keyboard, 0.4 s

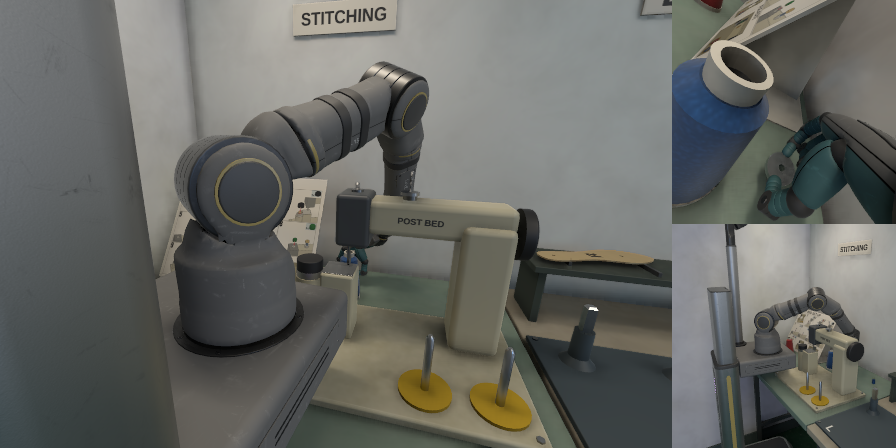R 48 342 747, -6 100 -6, -76 0 65, 16, tips 14 18 91, 15 55 92, 5 37 53. Base. Camera 367, 1 27 96, 100 -2 0

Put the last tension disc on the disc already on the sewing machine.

> d12 r84 s22 e2 x15
